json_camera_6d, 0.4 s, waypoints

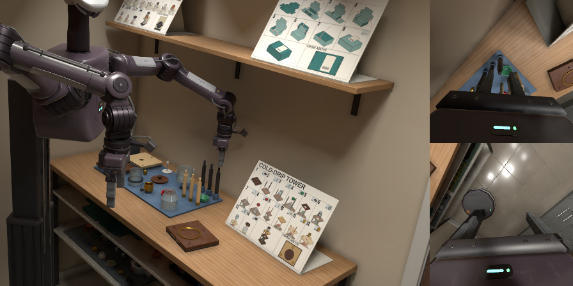R -261 131 1302, -10 94 33, -2 33 -94, 110. L 28 84 2183, -10 94 33, -10 32 -94, 34. Base. Camera 997, 10 -94 -33
{"right": {"position": [-0.261, 0.131, 1.302], "rotation": [0.995, 0.103, 0.011, -0.024, 0.332, -0.943], "gripper": 0.110}, "left": {"position": [0.028, 0.084, 2.183], "rotation": [0.990, 0.129, -0.066, -0.104, 0.322, -0.941], "gripper": 0.034}, "base": [0.000, 0.000, 0.000]}

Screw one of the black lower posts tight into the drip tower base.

{"right": {"position": [-0.261, 0.132, 1.302], "rotation": [0.995, 0.102, 0.011, -0.024, 0.332, -0.943], "gripper": 0.110}, "left": {"position": [0.018, 0.125, 2.202], "rotation": [0.991, 0.124, -0.051, -0.089, 0.322, -0.942], "gripper": 0.034}, "base": [0.000, 0.000, 0.000]}
